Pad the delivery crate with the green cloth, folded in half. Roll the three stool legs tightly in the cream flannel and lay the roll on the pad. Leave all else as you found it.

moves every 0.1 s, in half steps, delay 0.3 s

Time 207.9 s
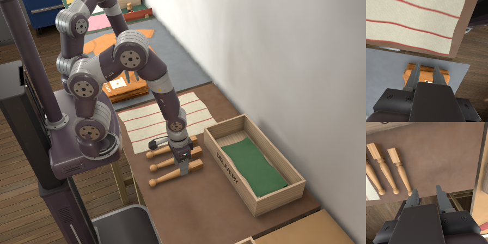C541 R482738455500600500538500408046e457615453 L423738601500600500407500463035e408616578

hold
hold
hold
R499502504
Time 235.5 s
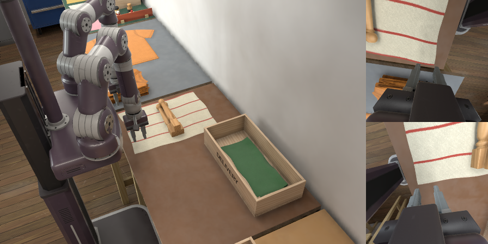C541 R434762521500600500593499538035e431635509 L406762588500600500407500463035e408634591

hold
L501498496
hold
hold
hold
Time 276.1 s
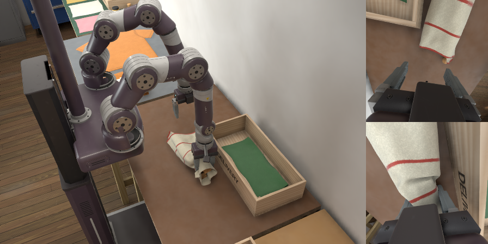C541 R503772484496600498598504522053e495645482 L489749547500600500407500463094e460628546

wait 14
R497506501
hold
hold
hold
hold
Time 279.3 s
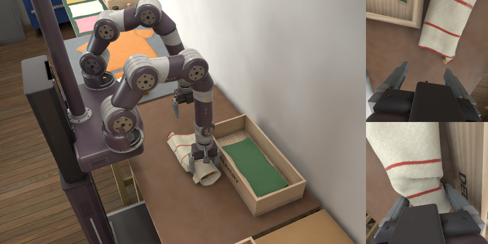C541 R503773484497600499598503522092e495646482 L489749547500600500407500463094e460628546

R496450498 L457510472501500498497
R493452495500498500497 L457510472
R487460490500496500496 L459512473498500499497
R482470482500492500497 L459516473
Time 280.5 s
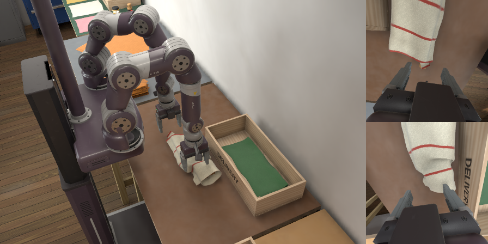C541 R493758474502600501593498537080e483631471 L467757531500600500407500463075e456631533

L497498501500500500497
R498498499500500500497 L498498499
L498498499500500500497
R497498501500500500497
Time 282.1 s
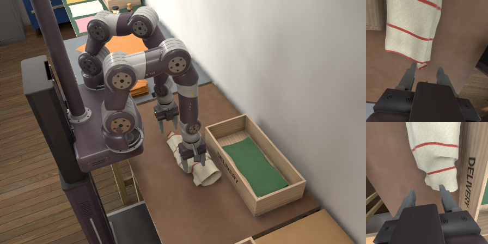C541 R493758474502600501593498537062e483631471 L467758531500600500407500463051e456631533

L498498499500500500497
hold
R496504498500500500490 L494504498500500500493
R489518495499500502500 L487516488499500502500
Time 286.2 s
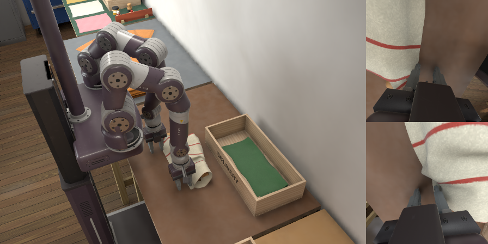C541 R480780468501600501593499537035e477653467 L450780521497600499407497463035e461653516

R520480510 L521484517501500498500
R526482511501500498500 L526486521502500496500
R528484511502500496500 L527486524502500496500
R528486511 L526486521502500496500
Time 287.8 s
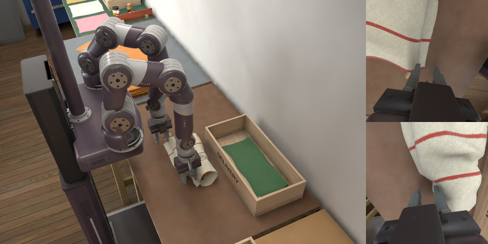C541 R487773471501600501594498535035e479646469 L459772527500600500408500461035e462645525

R503488499502550501500 L496490498500448500500
R503490499503550499500 L499490497500448500500
R500490500502552501500 L499490497500448500500
R502492501500552500500 L498492499500448500500
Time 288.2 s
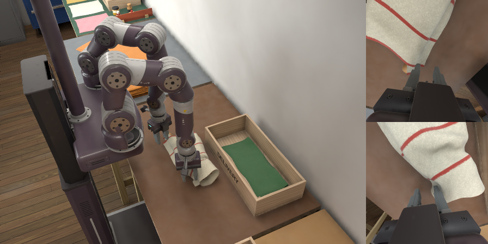C541 R488771471501600500600499497035e477644468 L458770527500600500429500429035e461643525

R504496500500552500500 L502496501500450500500
R506500500502552501500 L502500501500450500500
R506500502502550501500 L502502501500448500500
R506502502500550500500 L500502500500448500500
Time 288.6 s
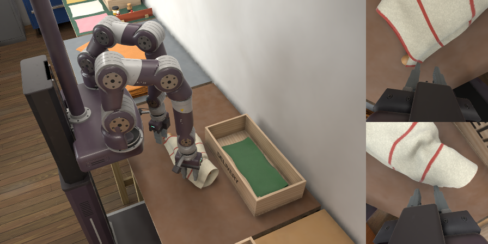C541 R489769471502600500591499459035e478643468 L459768526500600500462500407035e461641525

R506502502500550500500e517504505 L502504501500448500500
R506502500500552500500e504504500 L502504501500448500500
R506502500503552499500e502504496 L503504499501450498500
R506502502502548501500e504504502 L503502499499454497500
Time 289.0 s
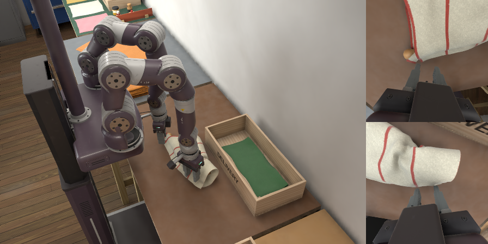C541 R490770471501600500569499427035e480643469 L459769526500600500500500400035e461642525

R504500502500528500500e506502502 L500500500498470499500
Re500502500
R499500502e497500501
R497498501500500500500e497500501
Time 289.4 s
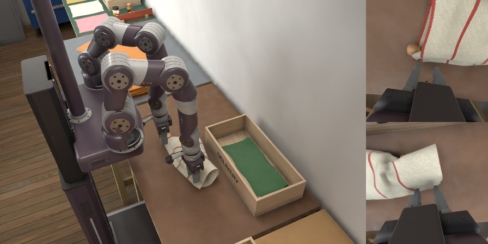C541 R492771471501600501538500408035e481644469 L460770526500600500535500407035e461642525

Re496500498
Re496500498
Re496502498
Re498502499
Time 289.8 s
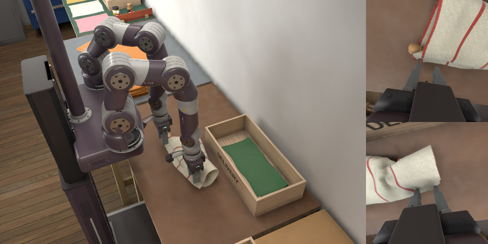C541 R492771471501600500537500407035e481644469 L460770526500600500537500407035e461642525

Re498502499
R498500504 L497500503
Re497502503
Re494500500
R497498501e496498500 L497498501
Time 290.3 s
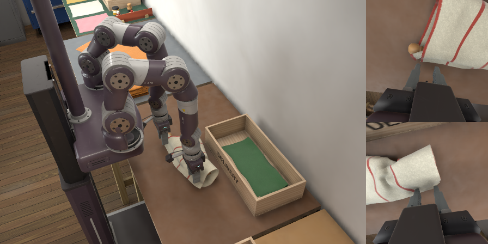C541 R492771471501600500537500407035e482644469 L460770526500600500537500407035e461643525

Re496500500
Re496500500
hold
hold
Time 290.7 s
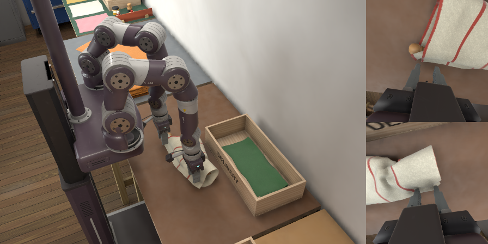C541 R492771471501600500537500407035e481644469 L460770526500600500537500407035e461643526

R497520503 L501520498
R496540505 L502540496
R496540505 L503538497
R504504502500500500500 L502496501
hold
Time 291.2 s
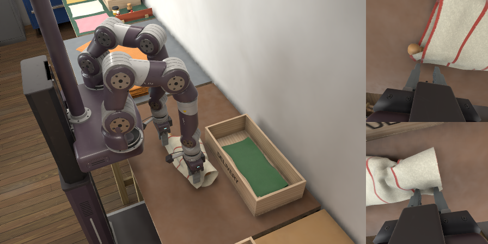C541 R492772472502600501537501407035e480645469 L460774526500600500537500407035e463647525

hold
hold
hold
R497498501500500500497
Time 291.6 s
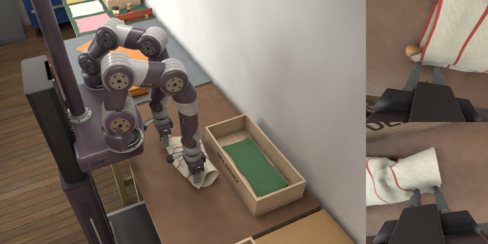C541 R493772472501600502537501407035e480646469 L461774526500600500537500407035e463647525

hold
hold
hold
hold
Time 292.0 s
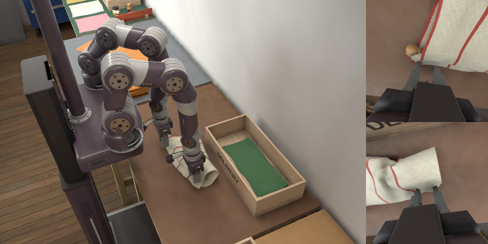C541 R492772472501600502538501407032e480646469 L461774526500600500537500407035e463647525

hold
R498498499498498499503
R494492498498486499500 L498498499
R490486498497472501500 L501498498
R488486497497470501500 L501498498
R491492496499476502500 L501498498
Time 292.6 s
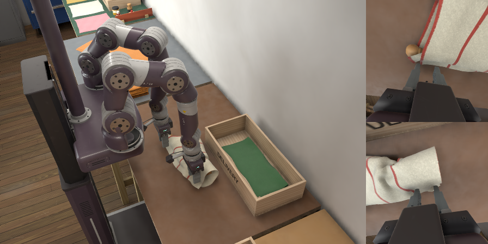C541 R492772472502600501542500409035e481645469 L461774526500600500537500407035e463647525

R491498496499486502500 L501500498
R489506495 L502504496
R490512498 L501508498
R494516500 L500508500
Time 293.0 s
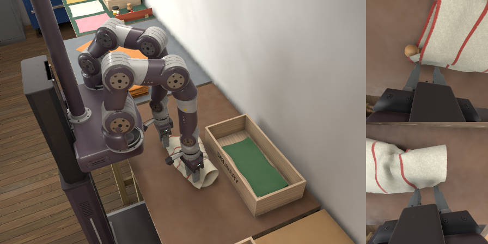C541 R490770471500600500557500418035e481643469 L461774525500600500537500407035e463646524

R496520500 L500508500500500500500
R496522500 L498510499
R498520499 L497512501
R498518499 L497512501
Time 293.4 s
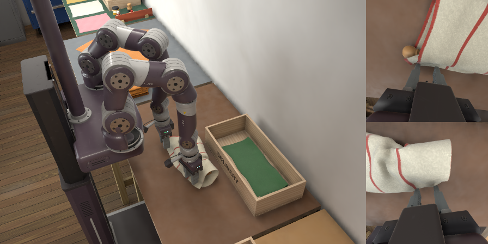C541 R489774471500600500557500418035e481647469 L462776525500600500537500407035e463648524

R497516501 L497510501
R499512502 L497510501
R497510501 L497510501
R497510501 L497510501
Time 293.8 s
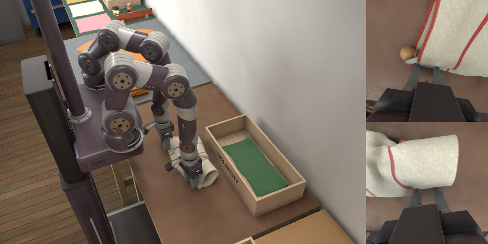C541 R489779470500600500557500418035e481652469 L462778525500600500537500407035e464651524

R497506501
hold
hold
hold
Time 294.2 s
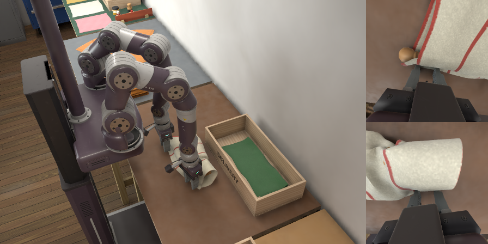C541 R489780471500600500557500418035e480653469 L462780525500600500537500407035e464653523

hold
hold
hold
hold
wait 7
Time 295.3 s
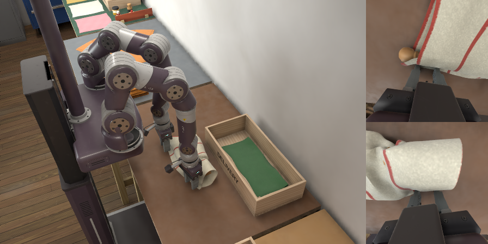C541 R489780471500600500557500418035e480653469 L462780525500600500537500407035e464653523

R497504501500500500494 L499504497500500500495
R497504503500500500490 L499504497500500500490
R496504505 L499504497
R496504505498500499494 L499504497501500503494
R494504504 L500504496
R495504502499500502496 L502504496500500500496
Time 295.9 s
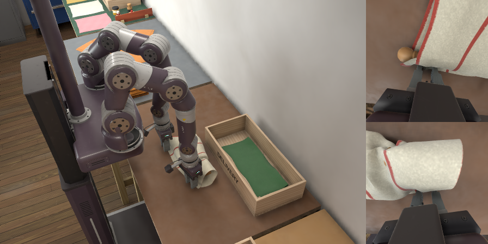C541 R489780471500600500557500418025e479653469 L462780524501600500537500407025e464653523

R494504504
R494504504500500500495 L499504497499500502495
L500504496
R496504505500500500497 L500504496500500500497
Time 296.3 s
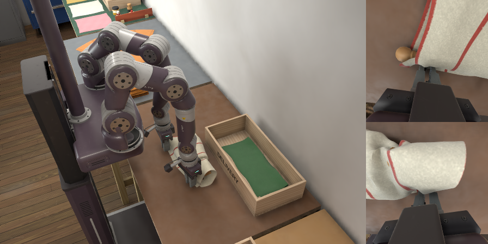C541 R488780472500600500557500418015e480653470 L462780523500600500537500407015e464653522

hold
R494504504499500502495 L501504498500500500495
R494504504 L502504496
R494504504 L502504496
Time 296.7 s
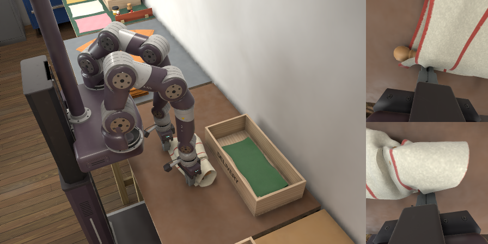C541 R488780472501600500557500418006e479653470 L463780523500600500537500407005e464653521

hold
hold
L498504499
hold
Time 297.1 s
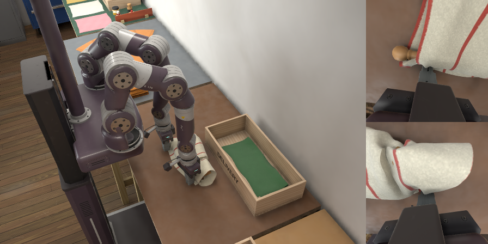C541 R487780473500600500557500418002e479653471 L463780522500600500537500407002e464653521

hold
hold
hold
hold
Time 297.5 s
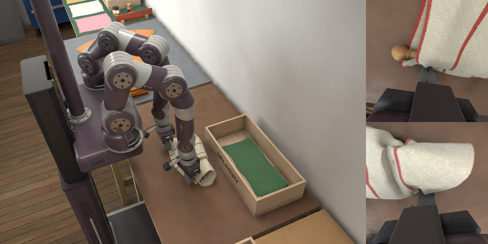C541 R487780473500600500557500418002e479653471 L463780522500600500537500407002e464653521

hold
hold
hold
hold
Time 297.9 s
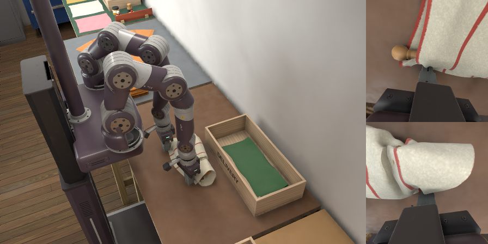C541 R487780473500600500557500418002e479653471 L463780522500600500537500407002e464653521

hold
hold
hold
hold
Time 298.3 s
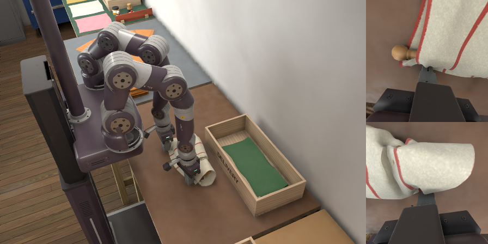C541 R487780473500600500557500418002e479653471 L463780522500600500537500407002e464653521

hold
hold
hold
hold
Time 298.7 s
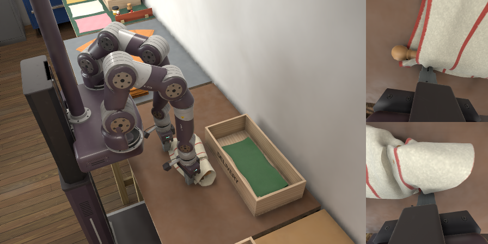C541 R487780473500600500557500418002e479653471 L463780522500600500537500407002e464653521

hold
hold
hold
hold
hold
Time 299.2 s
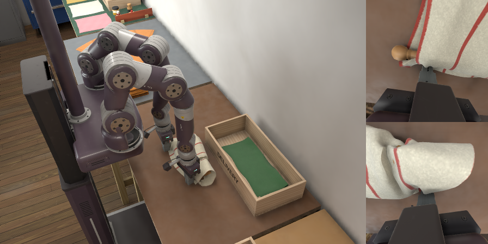C541 R487780473500600500557500418002e479653471 L463780522500600500537500407002e464653521

hold
hold
hold
hold
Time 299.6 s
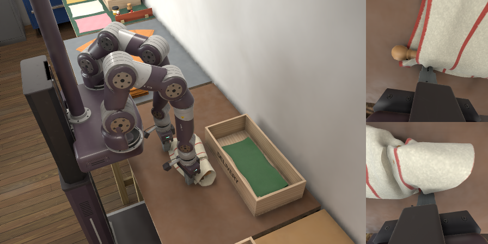C541 R487780473500600500557500418002e479653471 L463780522500600500537500407002e464653521

hold
hold
hold
hold
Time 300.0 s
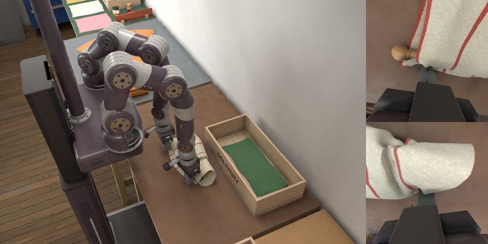C541 R487780473500600500557500418002e479653471 L463780522500600500537500407002e464653521

hold
hold
hold
hold
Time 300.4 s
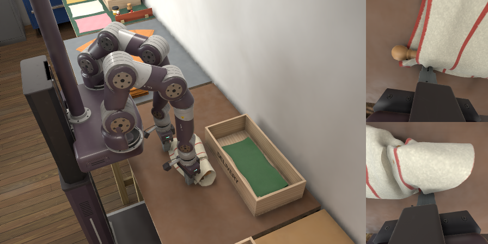C541 R487780473500600500557500418002e479653471 L463780522500600500537500407002e464653521

hold
hold
hold
hold
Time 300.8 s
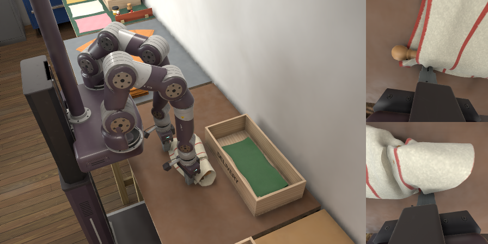C541 R487780473500600500557500418002e479653471 L463780522500600500537500407002e464653521

hold
hold
hold
hold
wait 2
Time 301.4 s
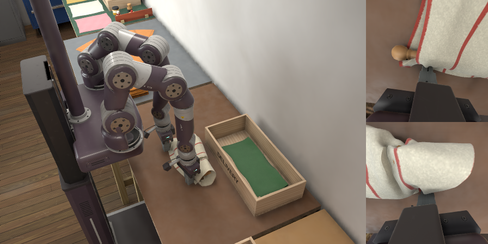C541 R487780473500600500557500418002e479653471 L463780522500600500537500407002e464653521

hold
hold
hold
hold
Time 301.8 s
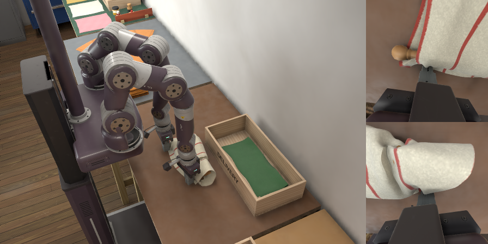C541 R487780473500600500557500418002e479653471 L463780522500600500537500407002e464653521

hold
hold
hold
hold
hold
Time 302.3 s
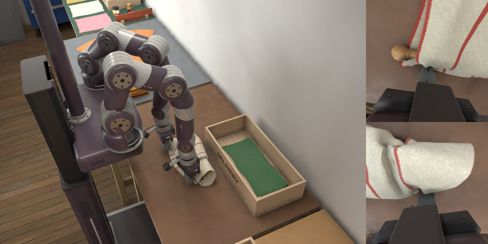C541 R487780473500600500557500418002e479653471 L463780522500600500537500407002e464653521

hold
hold
hold
hold
hold
